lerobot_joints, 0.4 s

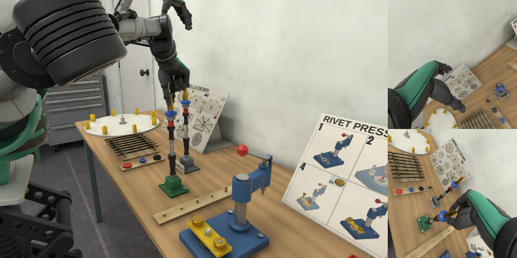R joints 136 52 -107 114 -74 57 -164, 478 -82 311, 0 0 -100, 70 72 0, 5, tips 15 32 125, 16 61 126, 6 43 74, -10 40 66, -22 39 59. L joints 113 11 -31 58 37 -115 21, 599 157 534, 0 0 -100, -100 0 0, 96, tips 15 12 123, 21 -106 124, 4 -106 125, -13 -107 122, -28 -104 102. Torso joints 209. Base. Camera 211 -779 468, 42 85 -32, 90 -45 -1
{"right_j1.pos": 136.1, "right_j2.pos": 52.0, "right_j3.pos": -106.9, "right_j4.pos": 113.7, "right_j5.pos": -74.3, "right_j6.pos": 57.1, "right_j7.pos": -164.3, "right_grip.pos": 5, "right_thumb_x.pos": 14.9, "right_thumb_y.pos": 31.9, "right_thumb_z.pos": 124.5, "right_index_x.pos": 15.8, "right_index_y.pos": 60.7, "right_index_z.pos": 126.3, "right_middle_x.pos": 6.2, "right_middle_y.pos": 43.3, "right_middle_z.pos": 74.3, "right_ring_x.pos": -10.1, "right_ring_y.pos": 40.3, "right_ring_z.pos": 66.0, "right_little_x.pos": -21.6, "right_little_y.pos": 39.4, "right_little_z.pos": 59.4, "left_j1.pos": 113.2, "left_j2.pos": 11.5, "left_j3.pos": -30.8, "left_j4.pos": 58.1, "left_j5.pos": 36.6, "left_j6.pos": -115.4, "left_j7.pos": 20.8, "left_grip.pos": 100, "left_thumb_x.pos": 15.0, "left_thumb_y.pos": 12.0, "left_thumb_z.pos": 123.1, "left_index_x.pos": 21.1, "left_index_y.pos": -105.6, "left_index_z.pos": 124.2, "left_middle_x.pos": 4.0, "left_middle_y.pos": -106.2, "left_middle_z.pos": 125.3, "left_ring_x.pos": -12.6, "left_ring_y.pos": -106.9, "left_ring_z.pos": 121.5, "left_little_x.pos": -28.1, "left_little_y.pos": -104.4, "left_little_z.pos": 102.2, "t1.pos": 209.5, "forward.pos": 0.0, "left.pos": 0.0, "turn_left.pos": 0.0}

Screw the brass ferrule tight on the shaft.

{"right_j1.pos": 137.2, "right_j2.pos": 51.7, "right_j3.pos": -107.7, "right_j4.pos": 114.8, "right_j5.pos": -76.7, "right_j6.pos": 57.3, "right_j7.pos": -158.7, "right_grip.pos": 0, "right_thumb_x.pos": 15.7, "right_thumb_y.pos": 42.3, "right_thumb_z.pos": 121.8, "right_index_x.pos": 17.7, "right_index_y.pos": 47.3, "right_index_z.pos": 122.3, "right_middle_x.pos": 6.2, "right_middle_y.pos": 43.3, "right_middle_z.pos": 71.3, "right_ring_x.pos": -10.1, "right_ring_y.pos": 40.3, "right_ring_z.pos": 63.0, "right_little_x.pos": -20.6, "right_little_y.pos": 39.4, "right_little_z.pos": 56.4, "left_j1.pos": 113.2, "left_j2.pos": 11.5, "left_j3.pos": -30.8, "left_j4.pos": 58.2, "left_j5.pos": 36.6, "left_j6.pos": -115.5, "left_j7.pos": 20.9, "left_grip.pos": 100, "left_thumb_x.pos": 15.0, "left_thumb_y.pos": 12.0, "left_thumb_z.pos": 123.1, "left_index_x.pos": 21.1, "left_index_y.pos": -105.6, "left_index_z.pos": 124.2, "left_middle_x.pos": 4.0, "left_middle_y.pos": -106.2, "left_middle_z.pos": 125.3, "left_ring_x.pos": -12.6, "left_ring_y.pos": -106.9, "left_ring_z.pos": 121.5, "left_little_x.pos": -28.2, "left_little_y.pos": -104.4, "left_little_z.pos": 102.2, "t1.pos": 209.5, "forward.pos": 0.0, "left.pos": 0.2, "turn_left.pos": 0.0}
